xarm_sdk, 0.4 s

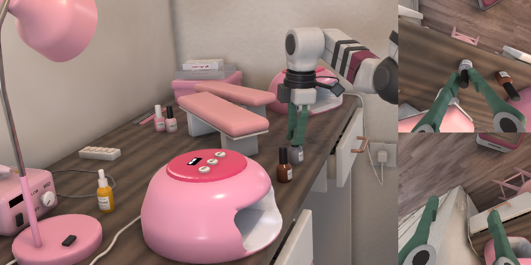R 561 -213 111, 0 0 -100, 0 100 0, 100. L 419 328 63, 10 7 -99, -98 20 -8, 16. Camera -502 852 440, 90 -29 -31, -34 -94 -10
right.set_servo_cartesian([561.4, -212.5, 111.0, -180.0, 0.0, 180.0])
right.set_gripper_position(850)
left.set_servo_cartesian([419.2, 327.5, 63.3, -175.5, 5.2, -101.2])
left.set_gripper_position(138)

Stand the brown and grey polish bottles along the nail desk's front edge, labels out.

right.set_servo_cartesian([562.0, -211.8, 110.8, -180.0, 0.0, 180.0])
left.set_servo_cartesian([419.3, 327.6, 62.2, -175.4, 5.3, -101.2])
left.set_gripper_position(258)
